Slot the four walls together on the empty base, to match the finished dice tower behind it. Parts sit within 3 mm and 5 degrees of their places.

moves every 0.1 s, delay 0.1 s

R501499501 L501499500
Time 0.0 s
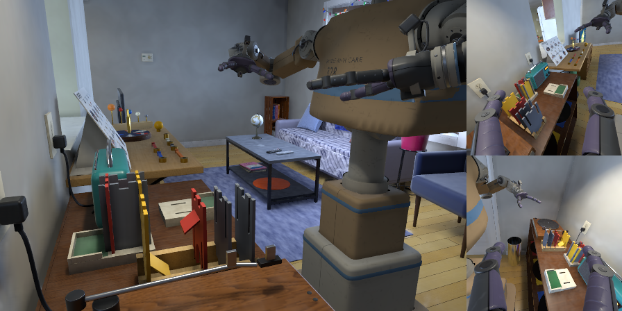C515 R511497499507523403402484489126t500426646i500574647e542498608 L545504393420524555560518578126t500575646i500426647e651511359

B500496502
B500487507
R501499502 B500475514
B501463520
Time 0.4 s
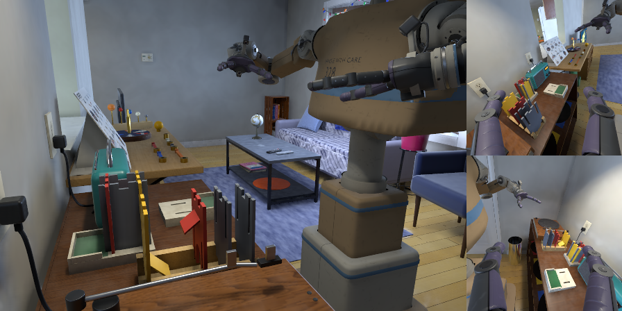C515 R510497499508523403402484488126t500426646i500574647e540498610 L545504394420524555559518579126t500575646i500426647e652511362

B502452526
B502445530
B502440533
B502439533
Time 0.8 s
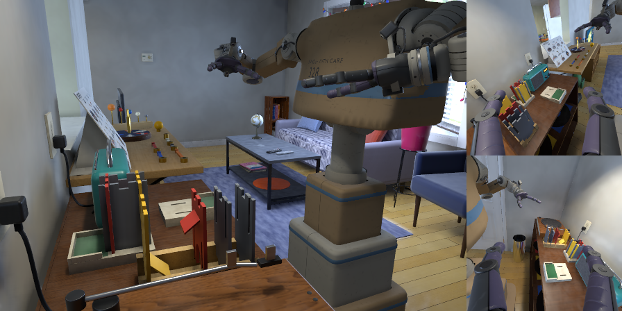C515 R501497514517523404403484479126t500426646i500574647e524498624 L545504413415524548552518583126t500575646i500426647e653511384

B502440533
B501446530
B501453526
B501463520
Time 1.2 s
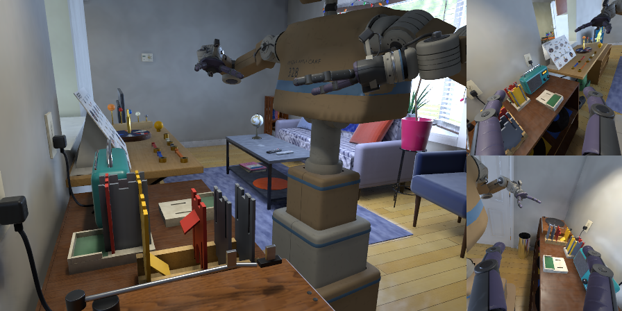C515 R489498528526523406406484470126t500426646i500574647e501498640 L543504431411524539544518588126t500575646i500426647e654511414

B500474514
B500487507
L503499499
hold
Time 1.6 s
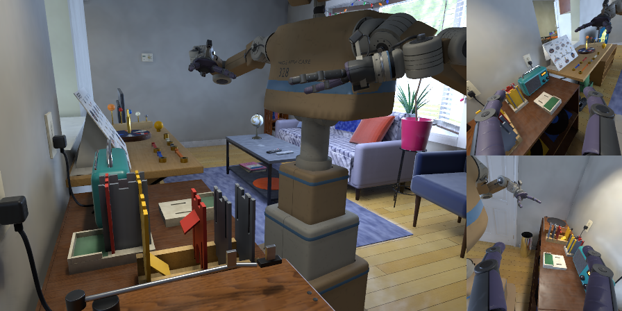C515 R485498533529523407407484467126t500426646i500574647e490498646 L541504438410524536541518590126t500575646i500426647e653511428

hold
hold
hold
hold
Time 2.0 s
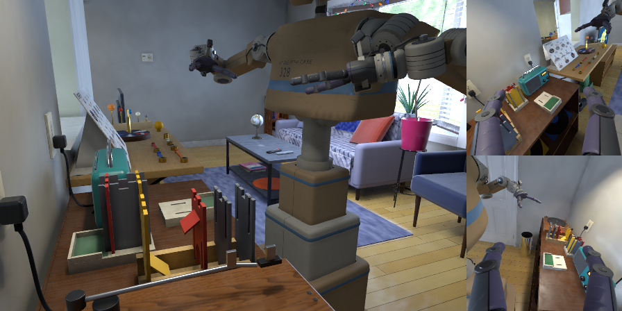C515 R485497532529523407407484467126t500426646i500574647e490498646 L542504437410524536541518590126t500575646i500426647e653511428

hold
hold
hold
L500498501498501501500
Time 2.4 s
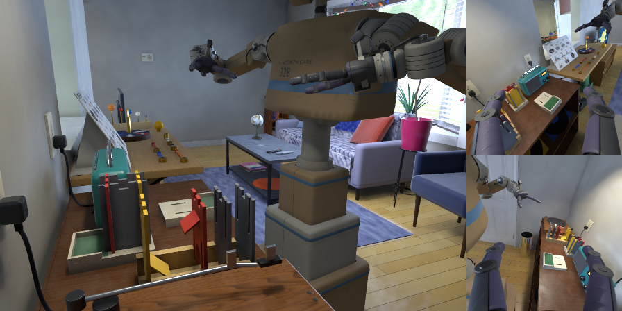C515 R485497532529523407407484467126t500426646i500574647e490498646 L542504437410524536541518590126t500575646i500426647e653511428

L498498502496502502500
L496498503495503504500e494504497
L494497504492504506500e491507496
L493496505490505507500e489506494
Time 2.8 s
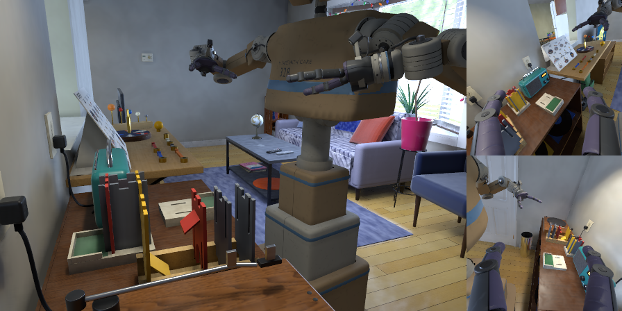C515 R485497532529523407407484467126t500426646i500574647e490498646 L540504438410522538543526587126t500575646i500426647e652511427

L492496506488506508500e488505493
L490496507485508510500e485506492
L488495508483508511500e482506491
L486494509481509513500e480505489
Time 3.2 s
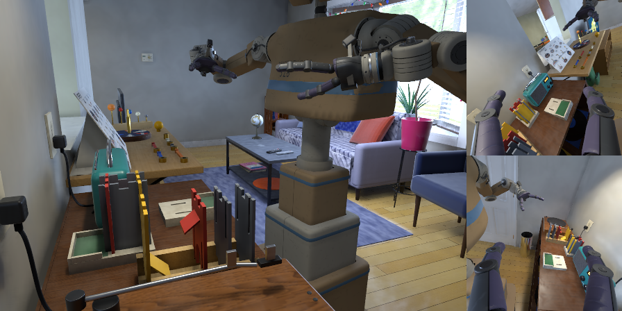C515 R485497532529523407407484467126t500426646i500574647e490498646 L536503441411519542546545577126t500575646i500426647e646514424

L486493511479510514500e479505488
L485493512477511516500e475503487
L484492513475511517500e474502487
L483492515473512519500e473500486
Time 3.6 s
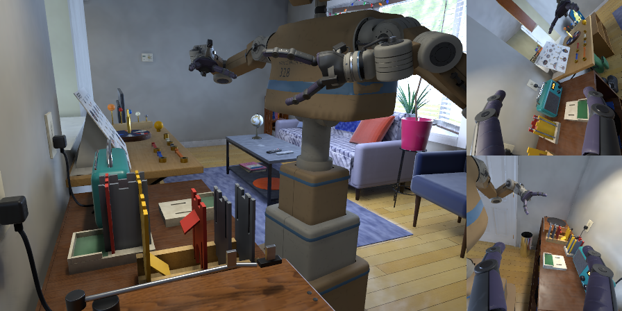C515 R485497532529523407407484467126t500426646i500574647e490498646 L529500445415515550543575551126t500575646i500426647e637516419

L482492516471512520500e471497485
L483492516469512521500e470495486
L483493517467513523500e469491485
L483494517465514524500e469488485
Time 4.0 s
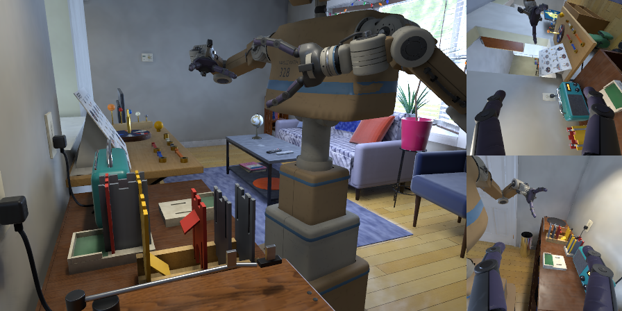C515 R485497532529523407407484467126t500426646i500574647e490498646 L520497453421515560518598499126t500575646i500426647e624515413

L483495516463515525500e469484485
L485496515463515525500e470480486
L486498514462515525500e473476486
L486500511460516526500e473473487
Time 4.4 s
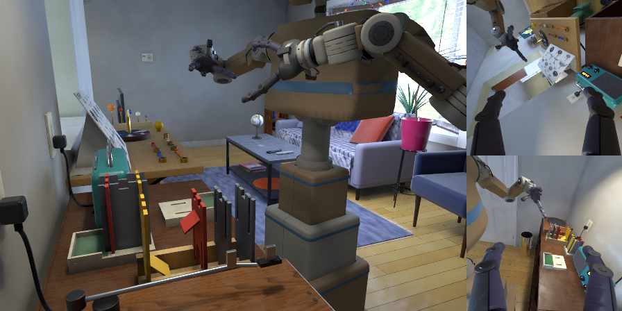C515 R485497532529523407407484467126t500426646i500574647e490498646 L513496460429523567477582447126t500575646i500426647e611509406

L486502507458516526500e475471489
L487503503458517526500e478467490
L488503498457517525500e480466492
L489503492458517524500e484466494
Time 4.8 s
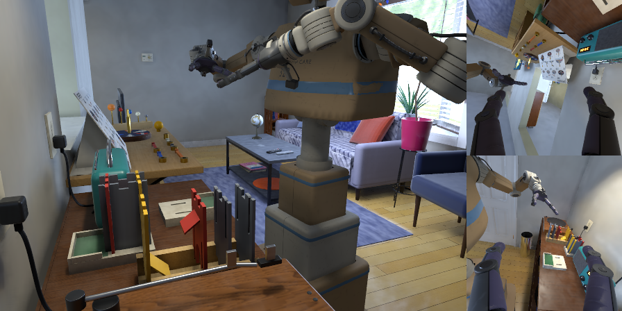C515 R485498532529523407407484467126t500426646i500574647e491498646 L506498462434538565438522424126t500575646i500426647e601496401

L489503487456518523500e489461495
L491503481457518521500e492462497
L492501475456518520500e495461498
L493499470457518518500e498462501
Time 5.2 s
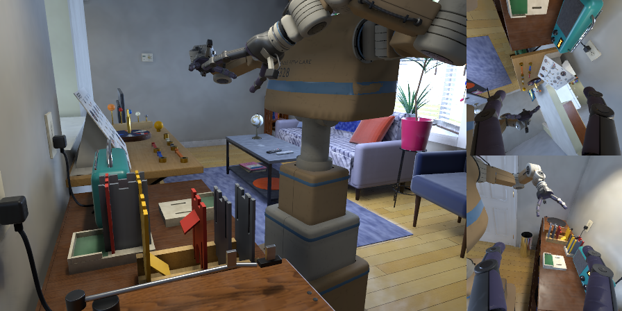C515 R485497532529523407407484467126t500426646i500574647e491498646 L501500455435555552424455453126t500575646i500426647e596480399

L495497465457517516500e501465502
L497494461458516513500e503467503
L499491458459516511500e506468504
L501488458461515509500e508468506
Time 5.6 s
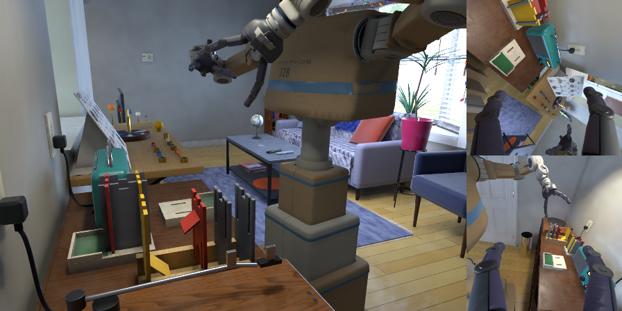C515 R485497532529523407407484467126t500426646i500574647e491498646 L498499438432567531433427511126t500575646i500426647e597465400

L504485456463514507500e510470507
L506482458465513505500e511474507
L507479461468511504500e510477507
L507478464470510503500e511479507
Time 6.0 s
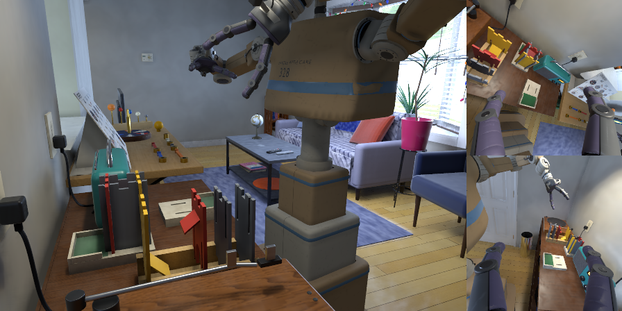C515 R485497532529523407407484467126t500426646i500574647e490498646 L500493419429570508448441561126t500575646i500426647e602452402

L508477467473509502500e511481508
L509476469475508501500e511482508
L510476473478507501500e511484508
L510477477480506501500e511487507
